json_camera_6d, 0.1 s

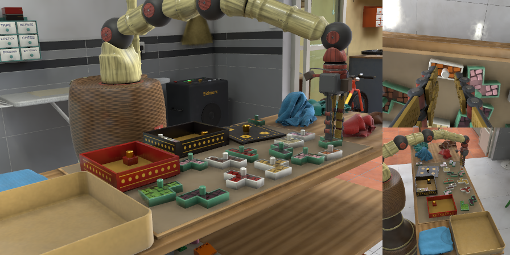R 420 14 1155, 4 97 24, -69 20 -69, 27. Base. Camera 398, -4 -97 -24
{"arm": {"position": [0.420, 0.014, 1.155], "rotation": [0.720, 0.139, -0.680, -0.693, 0.202, -0.692], "gripper": 0.027}, "base": [0.000, 0.000, 0.000]}

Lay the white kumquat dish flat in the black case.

{"arm": {"position": [0.419, 0.020, 1.158], "rotation": [0.761, 0.128, -0.636, -0.647, 0.209, -0.733], "gripper": 0.027}, "base": [0.000, 0.000, 0.000]}
